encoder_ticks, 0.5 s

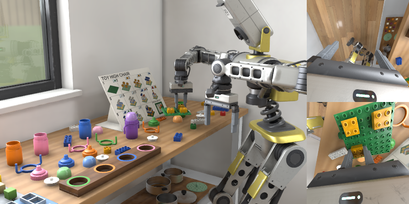R joints 100 70 -103 132 -90 86 -26, 321 -253 112, 0 -1 -100, 100 -3 0, 31. L joints 124 77 -115 132 -79 92 -97, 310 290 173, 0 0 -100, 50 -87 0, 110. Torso joints 375. Base. Camera 744 1436 545, -16 -96 -23, -99 17 0
3185,2845,877,3554,1026,3021,1751,31,3460,2929,744,3551,1151,3094,949,110,375,0,0,2048

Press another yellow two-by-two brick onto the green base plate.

3062,2761,826,3505,893,2913,1790,0,3459,2929,744,3551,1151,3094,948,110,375,0,0,2048
